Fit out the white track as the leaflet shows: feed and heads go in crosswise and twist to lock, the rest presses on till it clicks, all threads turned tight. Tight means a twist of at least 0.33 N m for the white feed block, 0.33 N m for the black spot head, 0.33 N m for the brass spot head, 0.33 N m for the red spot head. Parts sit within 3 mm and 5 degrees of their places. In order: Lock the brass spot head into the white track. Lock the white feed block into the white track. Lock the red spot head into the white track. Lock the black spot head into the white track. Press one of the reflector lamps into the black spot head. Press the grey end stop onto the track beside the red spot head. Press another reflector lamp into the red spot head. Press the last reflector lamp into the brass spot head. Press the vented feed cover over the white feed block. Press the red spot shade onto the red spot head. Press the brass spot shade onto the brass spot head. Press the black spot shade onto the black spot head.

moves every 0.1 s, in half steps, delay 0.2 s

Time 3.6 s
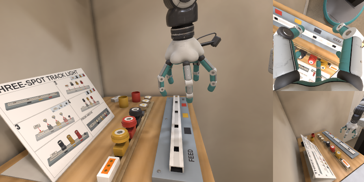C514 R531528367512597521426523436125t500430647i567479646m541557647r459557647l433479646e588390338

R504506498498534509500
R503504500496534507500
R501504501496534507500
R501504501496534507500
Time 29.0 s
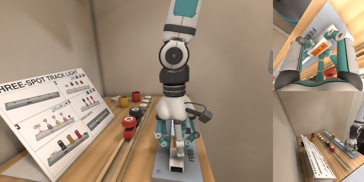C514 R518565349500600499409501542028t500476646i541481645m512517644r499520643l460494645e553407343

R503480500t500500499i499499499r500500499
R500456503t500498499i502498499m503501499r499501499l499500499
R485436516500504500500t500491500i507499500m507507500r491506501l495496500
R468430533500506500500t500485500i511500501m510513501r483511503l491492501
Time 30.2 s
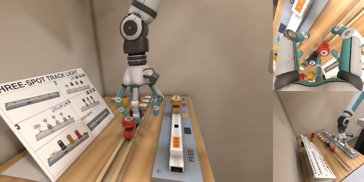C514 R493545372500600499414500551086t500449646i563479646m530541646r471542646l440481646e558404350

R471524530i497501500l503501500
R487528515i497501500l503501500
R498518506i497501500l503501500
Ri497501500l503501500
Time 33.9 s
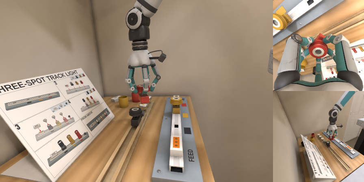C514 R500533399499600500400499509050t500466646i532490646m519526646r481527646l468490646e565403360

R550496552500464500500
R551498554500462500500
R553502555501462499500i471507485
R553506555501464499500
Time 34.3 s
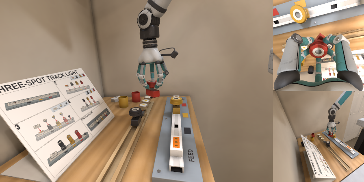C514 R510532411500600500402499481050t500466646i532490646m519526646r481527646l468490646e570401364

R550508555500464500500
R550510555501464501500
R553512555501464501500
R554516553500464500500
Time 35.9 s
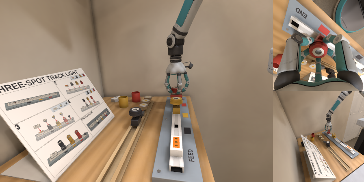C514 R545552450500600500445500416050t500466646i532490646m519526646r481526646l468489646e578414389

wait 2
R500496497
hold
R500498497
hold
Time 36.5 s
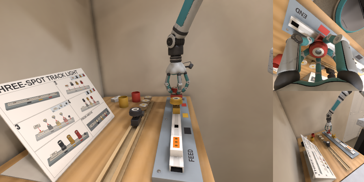C514 R545552450500600500445500416050t500466646i532490646m519526646r481526646l468489646e577413389

hold
R501506499500498500500
R501514499
R500518500500498500500
R500514500
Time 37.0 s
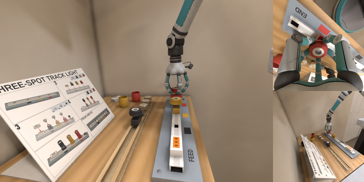C514 R545553449500600500446500416050t500466646i532490646m519526646r481526646l468489646e577415390

R501508499
Ri471506485
hold
hold
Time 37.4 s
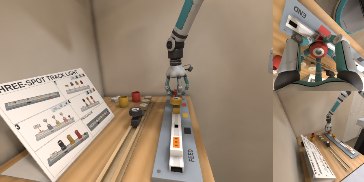C514 R545555450500600500446500416050t500466646i532490646m520527646r481527646l468490646e576416391

R501502499500534500500t500532481i459511472m475466472r524465471l541513470
R501502499500568500500t500537476i454513464m471462464r528460463l546515462
R501502499499588501500t500537475m471461463r528460462l547514461
R500502497499600501500i454513464
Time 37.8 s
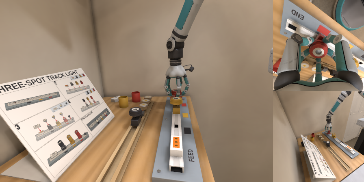C514 R545556450500600500433500426050t500467646i532489646m520526645r481527646l469490646e576416391

R500500497500606500500t500537476m471461463r527459462
R500500497500606500500
R500500497500602500500
R500500497500596500500
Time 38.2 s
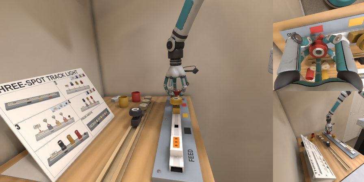C514 R545556450500600500400500492049t500467645i531490645m519526645r481526645l469490645e576416391

R500500497500586500500
R500500497500572500500
R501500499500556500500
R501500499500540500500i455516464m468463463l548510462
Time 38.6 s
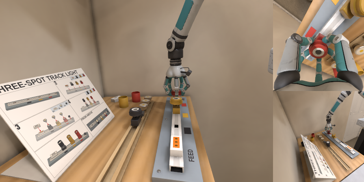C514 R545556450500600500418500557049t500467645i531488645m521525645r483527645l468492645e576416391

R500500497500522500500i456520464m466465463r522457463l548507462
Ri457523464m464467463r519455463l549503462
Rm462468463l549501462
Ri458525465m462469464r518454463
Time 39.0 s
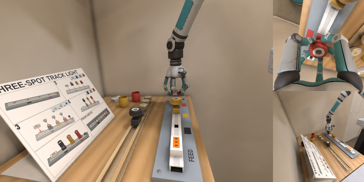C514 R545556450500600500432500574049t500467645i529484645m525522645r487529645l469496645e576416391

Rt500529484i463518474m470471473r518461472l542504472
R500498497501496501500t500511496i487508494m488490494r506486494l516501494
R500498497501488501500t500499500i499500500m500499500r501500500l500501500
R500498497500492500500i500499500m501500500r500501500l500501500
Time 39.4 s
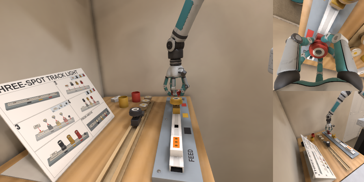C514 R545556450500600500431500572049t500467645i530484645m525522645r487529645l468495645e576416391

R500496497i500499500m501500500l500501500
R500478497t500500499
R497456495t500498499i502499499m502501499r500501499l499500499
R477446477500496500500t500493500i508500500m503507500r494505500l494496499
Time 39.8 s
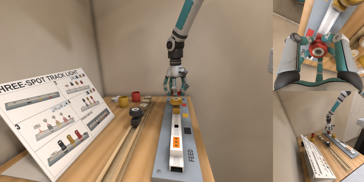C514 R545555450500600500428500569054t500464646i532483646m526524646r485531646l465494646e576416391

R452452458500494500500t500491501i511501501m502511501r490507501l491493500
R434466444500492500500i509502501m501511501r490505501l493493501
R428476439500492500500m499507501r493502501l496495501
R428486436500492500500i503502501m499504501
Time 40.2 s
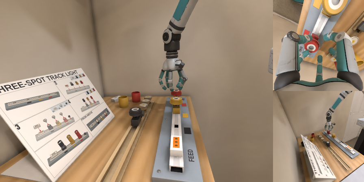C514 R535544442500600500425500566070t500456646i540484646m528532646r478536646l459489646e575409382

R427490435500492500500t500499501r498500501
R425494436499492501500i501501500
R425498436499492501500r499500500
R425502436500492500500
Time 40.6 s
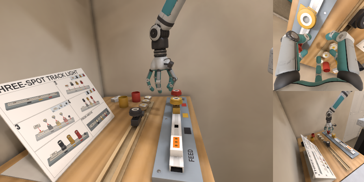C514 R521542430500600500421500562074t500455646i543486647m527536647r474537647l457487646e570408376

R425504436500494500500
R427506438499494501500
R430510440499492501500
R437516447499494501500
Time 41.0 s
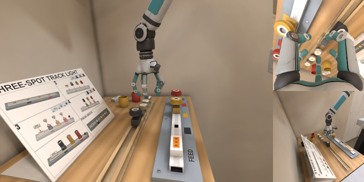C514 R503543415501600500418500558075t500455647i543486646m527537647r474537647l457487646e562409371

R449522455500496503500
R467526471
R484526485
R496516496
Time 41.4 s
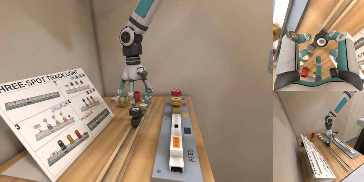C514 R490548404500600500416500554075t500455647i543486646m527537647r474537647l457487646e554413367

hold
hold
hold
hold
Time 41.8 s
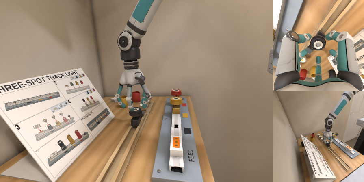C514 R489551403500600500416500554075t500455647i543486646m527537647r474537647l457487646e551416367

R504498501
hold
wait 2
R501516501t500502499i499500500m499498499r501499500l501500500
R502534504t500506499i493502499m495494498r504494499l506502499
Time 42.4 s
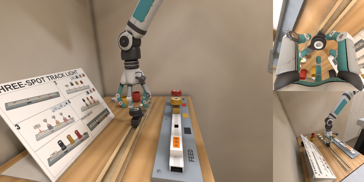C514 R489551403499600500416499554075t500455647i543486646m527537647r474537647l457487646e551415367

R500542503t500502500i499500500m499499500r501499500l501500500
R501536501t500503499i495502499m497496499r503496499l504501499
R503520500500500500500t500498501i502500501m502502501r499502501l498499501
hold
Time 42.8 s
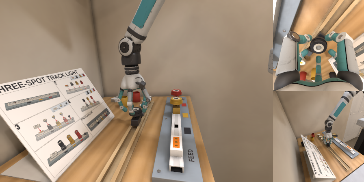C514 R489558404500600500416500554067t500458646i540487646m524533646r476534646l460487646e548420369

Rt500498501
Rr499501500
Rt500503500i498500500m499499500r501498500l502500500
Rt500506500i494502500m497496500r503495500l505502500
Rt500509500i491503500m495493500r506492500l508503500
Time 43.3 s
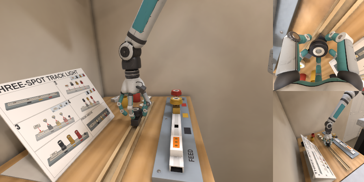C514 R489560404500600500416500554071t500457647i541487647m526535647r475535647l459487647e547421369

Rt500511500i489503500m493491500r507491500l510503500
Rt500511500i489504500m493491500r507490500l511503500
Rt500502499i498500499r501498499l507502500
Rt500510495i486504494m493490495r508488494l511504495
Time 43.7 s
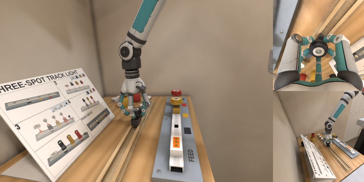C514 R489560404500600500416500554054t500466648i534489648m521529647r480528647l467489647e547421369

Rt500519490i474508486m486479487r516478486l523508487
R503496500t500526487i466511480m481473481r521472480l531511481
R504476498500498500500i467510481r520473481l530510483
R508456497500494500500l529509484
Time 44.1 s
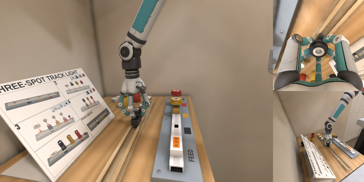C514 R489560404500600500416500554051t500467647i532490647m520527647r480527647l469490646e547421369

R515454492500482500500
R522462490500470500500
R525470487500464500500
R529476486500464500500
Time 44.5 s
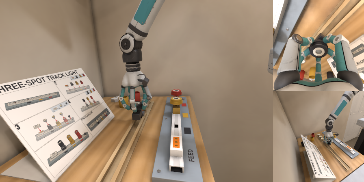C514 R491552403500600500411500546050t500467646i532490646m520527646r480526646l469490646e551416367

R530482484499464499500r521474483
R530484484499464499500
R530486484500464500500
R530488484500464500500
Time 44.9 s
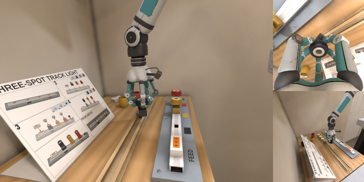C514 R497548399500600500402500519050t500467646i532490646m520527646r480526646l469490646e556410364

R532490483500464500500
R533490484500464500500
R533492484500464500500
R533492484500464500500
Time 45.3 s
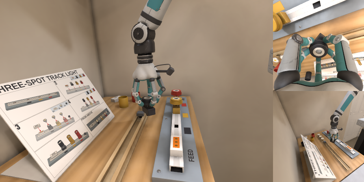C514 R504545395500600500401500488050t500467646i532490646m520527646r481527646l469490646e561405361

R532494483499464499500
R532494483499464499500
R534496482500464500500
R534498482500464500500
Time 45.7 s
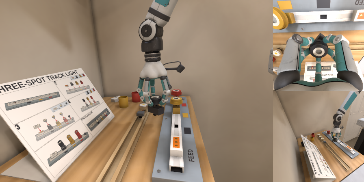C514 R510544392500600500407500464050t500467646i532490646m520527646r481527646l469490646e564403359

R534500482500464500500
R533500484500464500500
R534502482500464500500t500524488i468511482m482473482r521475482
R533504481500464500500
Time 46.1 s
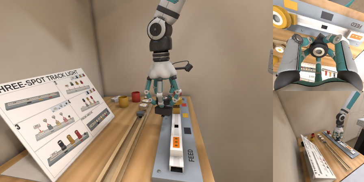C514 R518545387500600500423500436050t500467646i532490646m520527646r481527646l469490646e569399357

R533508481500464500500
R534514482500466500500
R528522487500478500500
R518526492
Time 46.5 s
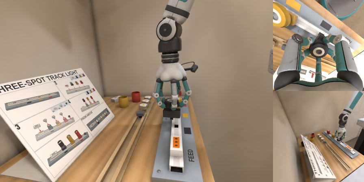C514 R524547383500600500441500420050t500467646i532490647m520527646r481527646l469490646e571398355

R510518495
hold
hold
hold
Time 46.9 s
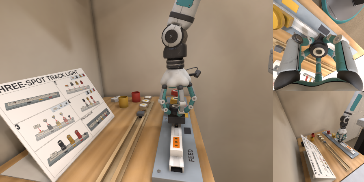C514 R527551382500600500446500416050t500467646i532490647m520527646r481527646l469490646e569399357

R501506501
R500514503499500501500
R500518503
R501516501
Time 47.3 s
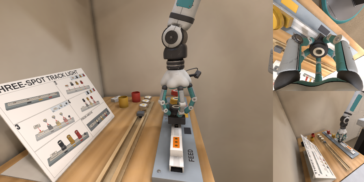C514 R527553382500600500446500416050t500467646i532490647m520527646r481527646l469490646e568400357

hold
R503500500
hold
hold
R503500500500532500500t500533481i457515469m474463469r528465470l541512472
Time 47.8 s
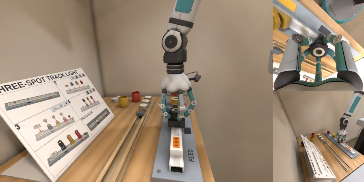C514 R527555382500600500446500416050t500467646i532490646m520527646r481527646l469490646e566402359

R503500500500568500500t500538475i451516460m471459460r531460461l546514463
R503500500500588500500i451516459m471459459r531460460l546514462
R503498500500600500500t500538475
R503498500500604500500m470459460
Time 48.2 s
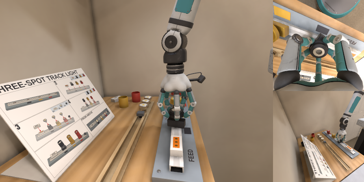C514 R527555382500600500421500439050t500468646i532490646m520527646r481527646l470491646e566402359

R503498500500604500500
R503498500500602500500
R501498501500596500500
R500498500500584500500
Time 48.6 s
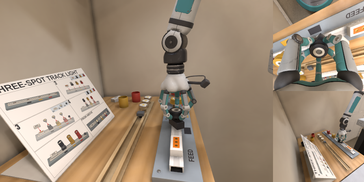C514 R527556382500600500401500512050t500468646i532490646m521527646r481527646l470491645e566402359

R500498500500572500500i451518459l546512463
R503498500500554500500i452521459m467462460r527457461l547508464
R504496498500538500500i453523459m464463459r524456461l547504464
R503496497500522500500i453524460r522455462l547502465
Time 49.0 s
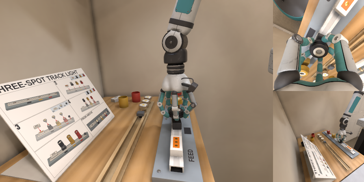C514 R527556382500600499425500566050t500468646i531485646m525523645r487530645l469495645e566402359

Ri454526459m462465460l548501465
Rr520454462l548499465
Ri455528458m460466459l548498464
Rt501537475r519453461
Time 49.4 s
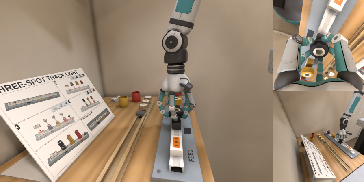C514 R527556382500600499433500574050t500468646i530484646m526523645r488530645l469496645e566402359

R501496499501508499500t501537475i455529458m460467459l549497464
R501496499501512499500t501537475i455529458m460467459r518452461
R501496499500512500500
Rt501537476i456531458m458468459r517451461l549497464
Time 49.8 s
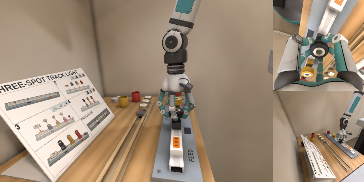C514 R527556382500600500433500574050t500468645i530485646m525523645r488530645l470494645e566402359

hold
hold
R503496500500500500500t501521490i468518479m473478482r512468483l530500485
R503496500500492500500t500499500i499500500m500499500r501500500l500502500
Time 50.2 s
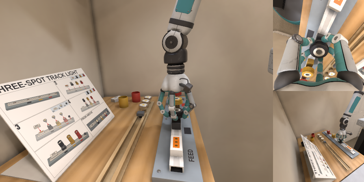C514 R527556382500600500433500575050t500468645i530485646m525523645r487530645l470493645e566402359

R503496500500496500500i500499500m501500500r501500500
R503494500r501501500l500502500
R503474500t500500499i500500499m500499499r501500499l500501499
R499452507m500499499
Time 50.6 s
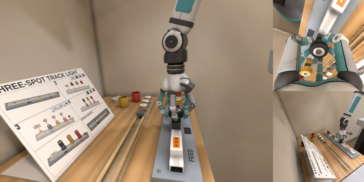C514 R527555382500600500430500571055t500466646i532484647m527525646r486532646l468493646e566401358

R485448535500496500500t500496500i504499500m502503500r498502499l496499499
R469460568500492500500t500491501i509500501m502509501r492505501l491496501
R459476589500490500500t500491501i509501501m501510501r490505501l491495501
R458490596500488500500i507502501m499508501r491503501l493495502
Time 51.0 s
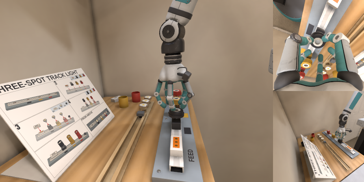C514 R525546387500600500428500570057t500464645i533484646m527526646r485533646l466493645e571398357

R456498598500488500500t500497500r494501500l496497501
R455504596500490500500i502501500l498498500
R456510595501490501500
R457514593501488501500m500501500r499500500l500499500
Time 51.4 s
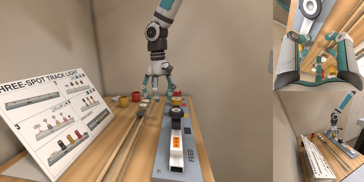C514 R515545408500600499423501563071t500456646i541486647m527535647r475536647l458487647e567404365

R457520593501490501500
R459526589501490501500
R464536577501492501500
R472542561501494501500
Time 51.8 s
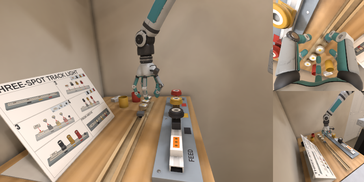C514 R504549429500600499418501557072t500456646i542486647m527536647r474536646l458486647e560415377

R484542536
R494534516
R499518504
hold
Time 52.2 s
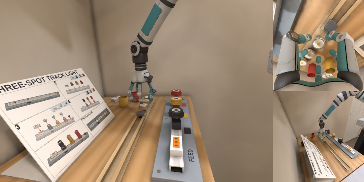C514 R499558441500600499416501554072t500456646i542486647m527536647r474536646l458486647e554428386

R501498499
R501498499
hold
hold
R501498499
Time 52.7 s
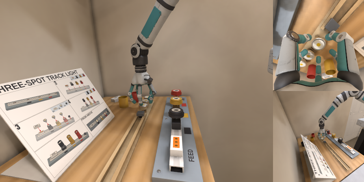C514 R499560441500600500416500554072t500456646i542486647m527536647r474536646l458486647e554430387

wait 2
R501510499t500502501i496502500m497497500r502497500l503501500
R501522499t500504501i495502500m496496500r503496500l505501500
R501526499t500504500
R501522499t500504499i495502499m496495499r503496499l505502499
R501512499t500513496i483506494m489485494r510486495l517506494
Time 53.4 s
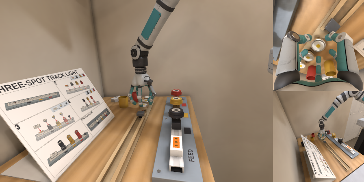C514 R499562441500600500416500554068t500458647i539487647m525534647r476534646l460487647e553431388

Rt500501500i498501500m499498500r501499500l502501500
Ri503499501m502503501r498502501l497499501
Ri508497503m505507503r495506503l493498503
Ri505498501m503504501r497503501l496499501
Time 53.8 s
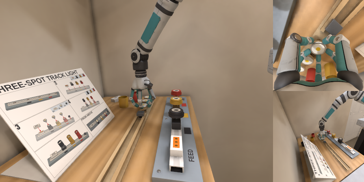C514 R499566441500600500416500554048t500467645i530491644m518525644r482526644l469490644e552433388

Rt500501500i499500500m499499500r500500501l501500500
Rt500505500i494502500m496495500r503496500l505502500
Rt500508500i491503500m494492500r505493500l508503500
Rt500510500i489504500m493491500r507491500l510503500
